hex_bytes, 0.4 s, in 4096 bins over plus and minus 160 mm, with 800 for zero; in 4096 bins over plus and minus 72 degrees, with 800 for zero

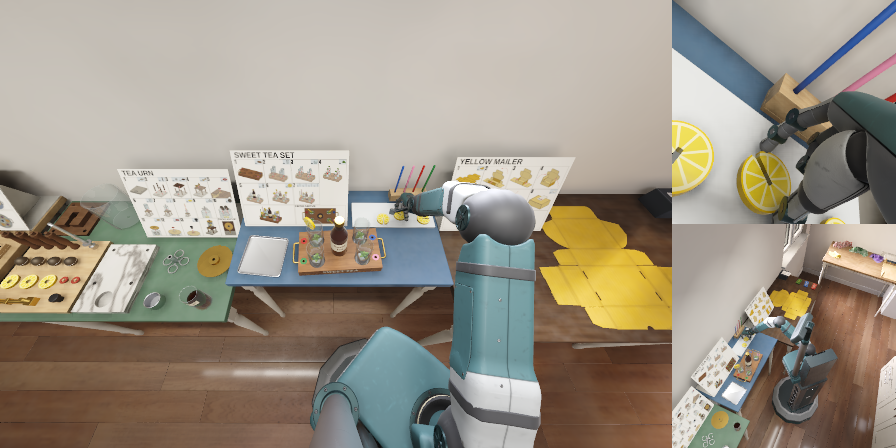R 273 765 545, 0 100 1, 12 -1 99, 21, tips -6 21 125, 35 69 126, 6 45 80. Base. Head 44 57. Camera 792, 0 84 54, 100 0 0

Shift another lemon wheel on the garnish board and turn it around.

800800800800800800CC881F7EB7F57F58117F6800800800800800800800800
